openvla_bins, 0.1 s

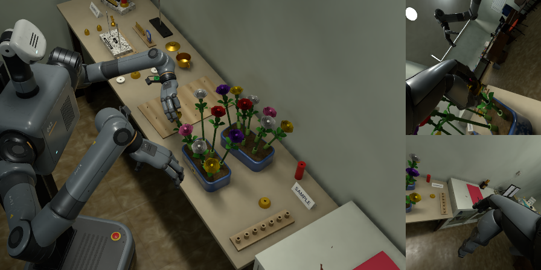R -122 103 1328, -1 65 76, 98 15 -12, 96, tips 17 -13 122, 29 106 123, 6 107 125, -18 107 121. L -109 -74 1849, 36 91 21, 10 -27 96, 39, tips 17 -22 123, 26 -77 125, 6 -78 125, -14 -43 56. Base. Camera 2333, 1 -65 -76

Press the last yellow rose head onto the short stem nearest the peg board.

128 128 128 128 128 128 255 128 128 128 128 128 128 128 128 128 128 128 128 127 126 126 128 128 128 69 127 140 130 128 122 129 128 121 130 128 128 128 128 128 128
